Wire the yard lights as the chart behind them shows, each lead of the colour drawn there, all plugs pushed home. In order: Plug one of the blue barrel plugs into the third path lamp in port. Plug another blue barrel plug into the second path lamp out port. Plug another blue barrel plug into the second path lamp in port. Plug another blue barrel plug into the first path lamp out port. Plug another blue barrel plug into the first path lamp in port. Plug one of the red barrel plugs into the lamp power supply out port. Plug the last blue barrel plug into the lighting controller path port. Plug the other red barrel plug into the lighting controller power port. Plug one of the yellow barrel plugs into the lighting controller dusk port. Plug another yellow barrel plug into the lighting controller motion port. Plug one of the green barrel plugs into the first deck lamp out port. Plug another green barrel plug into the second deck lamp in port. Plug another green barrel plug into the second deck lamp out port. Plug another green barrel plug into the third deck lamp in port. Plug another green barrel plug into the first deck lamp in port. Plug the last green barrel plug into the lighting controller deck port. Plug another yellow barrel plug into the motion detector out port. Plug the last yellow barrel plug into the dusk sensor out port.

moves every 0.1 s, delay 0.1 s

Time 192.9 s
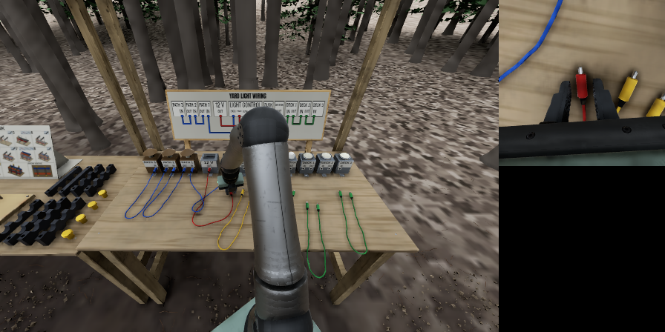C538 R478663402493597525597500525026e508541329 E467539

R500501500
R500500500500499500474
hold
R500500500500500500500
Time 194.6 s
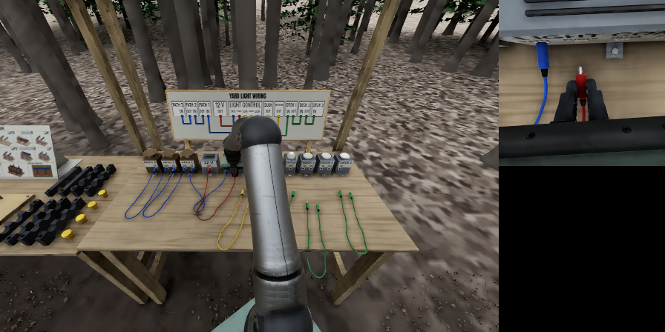C538 R482655427499597525600500504011e506549339 E467539

R501500507
hold
hold
hold
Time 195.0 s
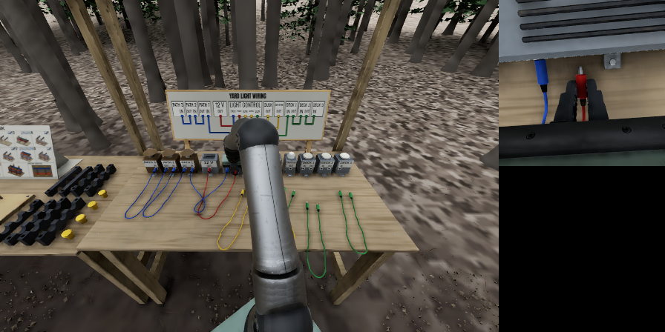C538 R482655430500597526600500501011e505551341 E467539

R500500503
R500500506501500500500
R500500508
R500500509e503505505
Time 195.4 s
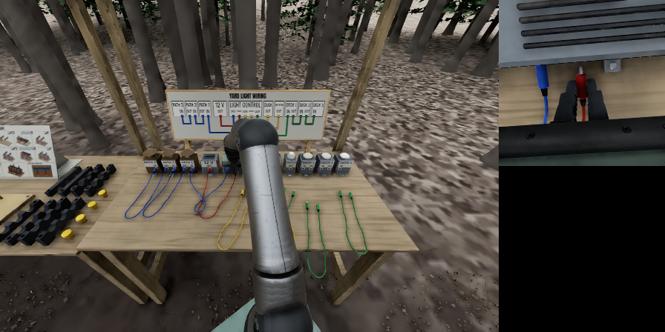C538 R482655431500596527600500501011e505552342 E467539

R500500510501500500500e503506506
R501499511502501500500
R501498512503501500500
R501498514504500500500
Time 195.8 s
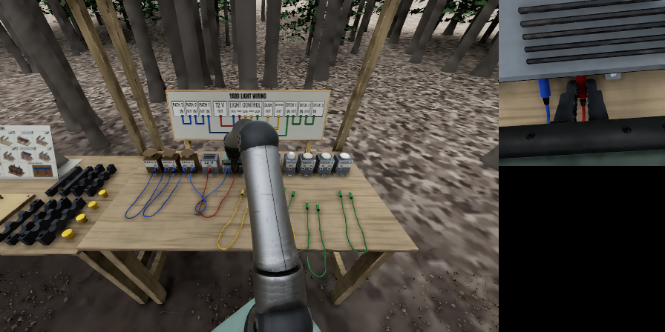C538 R482655435500596527600500500011e506554344 E467539

R502497514
hold
R501498506503500500500
R500499502502500500500
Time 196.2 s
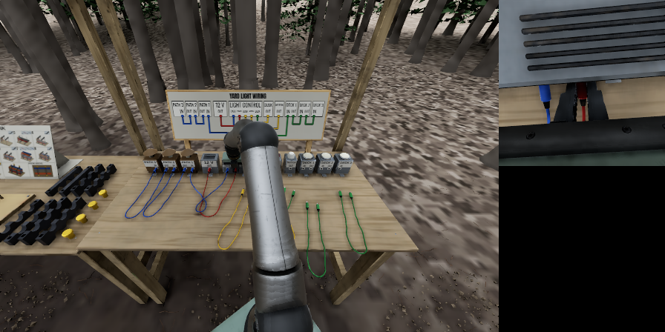C538 R482655436500596527600500500011e506555345 E467539

R500500501501500500500
R500500500
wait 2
R500500500500500500515
hold
